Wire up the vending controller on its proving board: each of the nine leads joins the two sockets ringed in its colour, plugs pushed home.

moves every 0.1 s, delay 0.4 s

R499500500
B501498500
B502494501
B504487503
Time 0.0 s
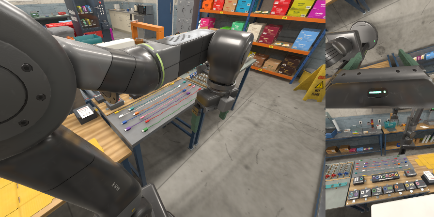C540 R536583329500600500589500546110e464509272 E472540

B507480505
B509474506
B511469507
B513463508
B515458510
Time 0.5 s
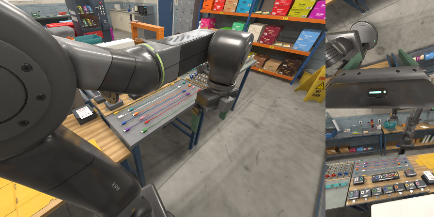C539 R536583329500600500589500546110e465509273 E472540

B517453511
B518449512
B519445512
B521442513
B522439514
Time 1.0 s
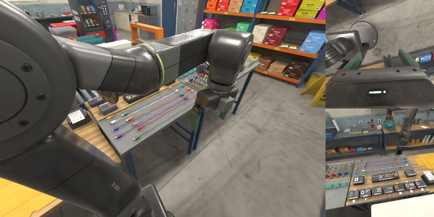C539 R536583329500600500589500546110e465509273 E472540

B523436515
B523434515
B524433515
B524433515
B524433516
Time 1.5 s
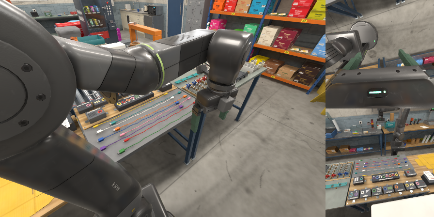C540 R536583329500600500589500546110e465509273 E472540

B524434516
B523435515
B523436514
B522439514
B521442513
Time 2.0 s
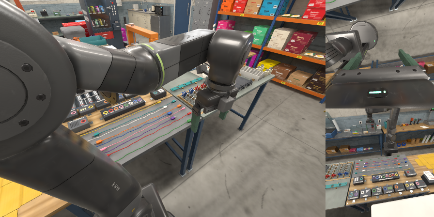C540 R536583329500600500589500546110e464509272 E472540

B519446512
B518450511
B516454511
B514458510
B512464508
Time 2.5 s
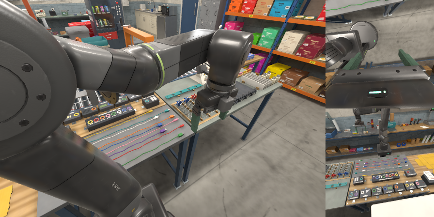C540 R536583329500600500589500546110e464509272 E472540

B511470507
B509476506
B506482504
B504488502
B502494501
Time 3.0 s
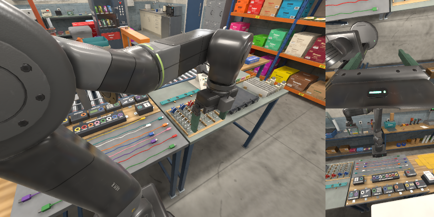C540 R536583329500600500589500546110e464509272 E472540

hold
hold
hold
hold
hold
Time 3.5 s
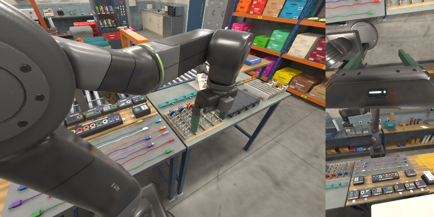C540 R536583329500600500589500546110e464509272 E472540

hold
E504501
E524504
E553510
E581515
E593518
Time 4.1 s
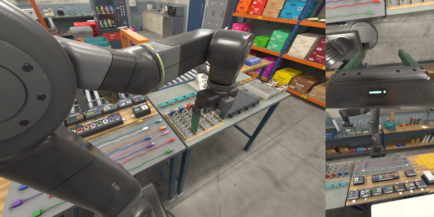C540 R536583329500600500589500546110e465509273 E472540

E584516
E557510
hold
hold
hold
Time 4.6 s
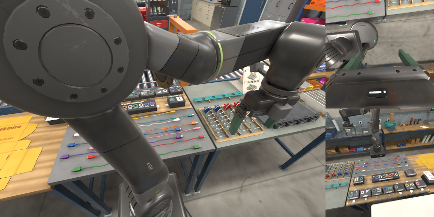C544 R571581308500600500600500509110e483508282 E494544

hold
hold
hold
R499500507
R499500515
R498500527
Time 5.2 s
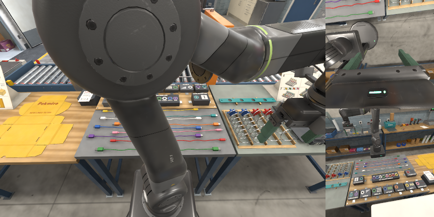C545 R579581300500600500600500499110e489508284 E500545

R497500539
R497500548
R497500552
R497500554
R497500554
R497500553
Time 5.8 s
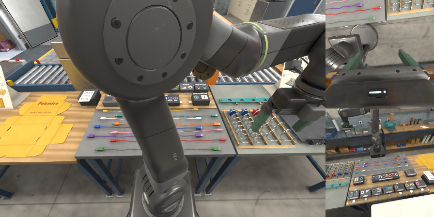C545 R578581314500600500600500499110e493507284 E500545

R497500553
R497500554
R496500554
R497500553
R497500553
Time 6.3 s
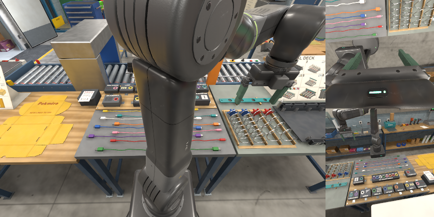C545 R577581343500600499600500499110e503507293 E500545

R497500553
R497500553
R497500552
R496500551
R496500551
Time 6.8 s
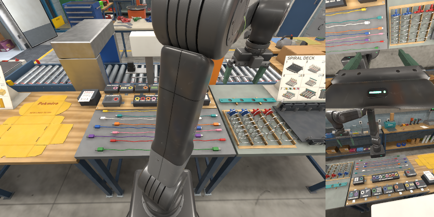C545 R576581373500600499600500499110e513511310 E500545

R497500548
R497499541
R498499532
R498499520
R498499511
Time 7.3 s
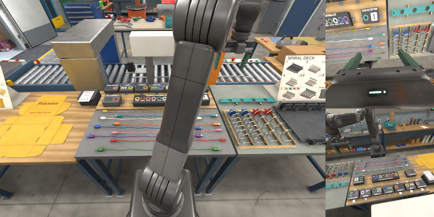C545 R575581402500600499600500499110e520519331 E500545

R498499504
hold
hold
R499499499
hold
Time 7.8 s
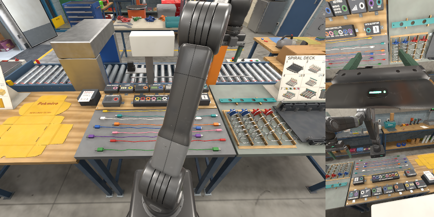C545 R574581415500600500600500499110e522524339 E500545

hold
hold
hold
R499498498
R498498498
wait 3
R499501498
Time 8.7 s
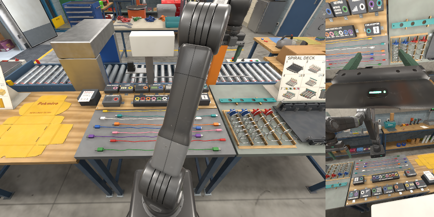C545 R574581415500600500600500499110e522524339 E500545

R499508498e500509500
R499516499e500518500
R499522499e500522501
R499524499e500521500
R499523499e500521500
R499517499e500521500
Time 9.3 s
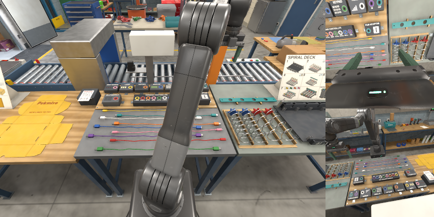C545 R574582415500600500600500499110e521524339 E500545

R499509499e500518500
hold
hold
hold
hold
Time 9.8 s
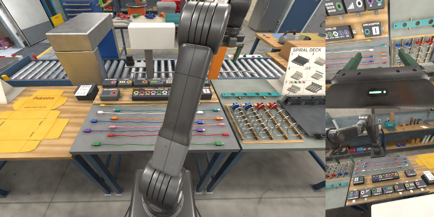C545 R574581415500600500600500499110e521524339 E500545

hold
R499505497500500500460
R499511495500500500460
R499514494501501499460
R499516494502503498500
R499516494503507497500
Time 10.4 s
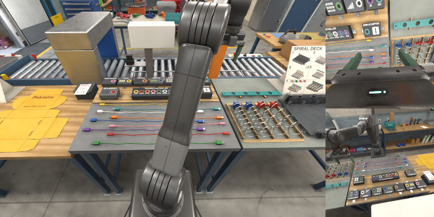C545 R574581415500600500600500499110e521524339 E500545

R500515495505510495500
R501515495506512494460
R501515495507514493460
R501515495507515493474
R500514495507515493500
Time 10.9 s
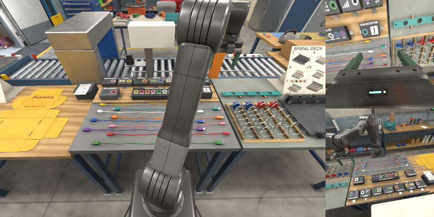C545 R574590413503600503600497491082e519521334 E500545

R501515495507515493500
R501515495507515493500
R502515495507515493500
R502515494507515492500
R502514494507515492500
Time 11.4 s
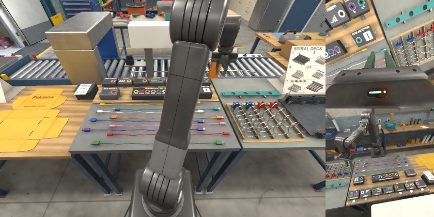C545 R575599411519597513592487464027e515517328 E500545

R501514494507515493500
R501515494507515493500
R502515494507515493500
R502515494507515493500
R501515493507515493500
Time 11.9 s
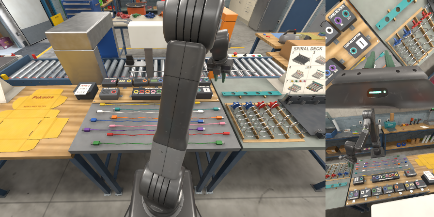C545 R577607408537591517575482437027e512516326 E500545

R501515493507515493500
R501514493508516493500
R501514493508516492500
R501515493507515492500
R501514493507515493500
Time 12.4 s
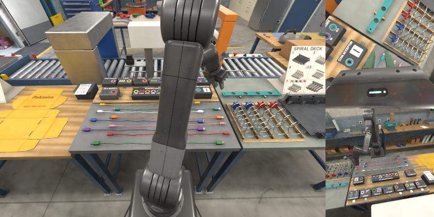C545 R578616405553583516552483416027e511517329 E500545

R501514493508515493500
R501514493508515493500
R501515492507514493500
R501515492506512494500
R500515492505510496500
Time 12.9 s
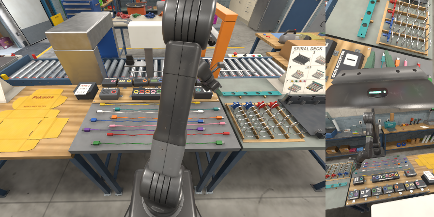C545 R578624402568573508523490403027e512521337 E500545

R500516493503506498500
R500516494501503499500
R499513495
R499508495
R500504497
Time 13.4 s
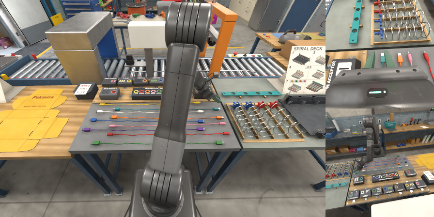C545 R579633398576565500500499400027e514526345 E500545

R500501499
hold
hold
hold
hold
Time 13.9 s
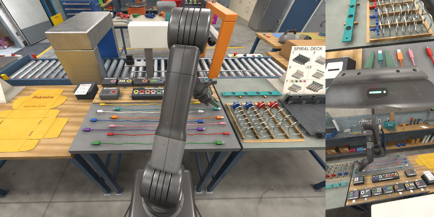C545 R579639397577564499498500400027e515528348 E500545

hold
R499504499
R499510499500499500500
R500515499
R500517499
R499514498
R499507498
R499503499
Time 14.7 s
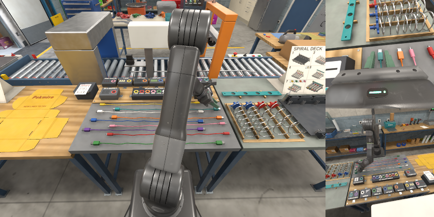C545 R579642397577564499499500400027e516530350 E500545

hold
hold
R499499499500500500473
hold
R500499499
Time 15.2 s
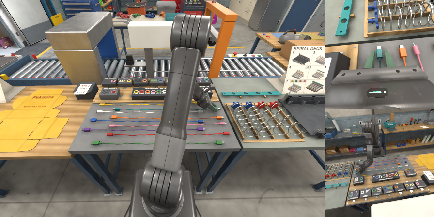C545 R579647396577564499499500400027e518532353 E500545

hold
hold
hold
hold
hold
R499493499
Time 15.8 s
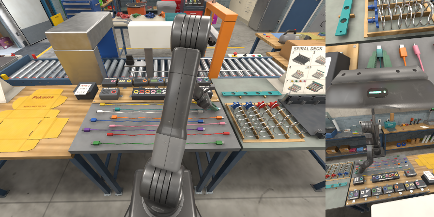C545 R579647396576564499499499400017e518532353 E500545

R498487499501500501500
R496483499501500503500
R496481499500500506500
R495480499499500511500
R494481499500500515500
R494481499500500517500
R494481499500500517500
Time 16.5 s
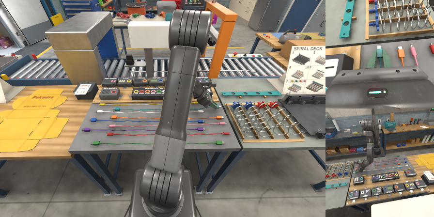C545 R578641396573568500499500400017e515527347 E500545

R493481499499500518500
R492481500499500518500
R491481502500500518500
R491480502500500518500
R491481504499500518500
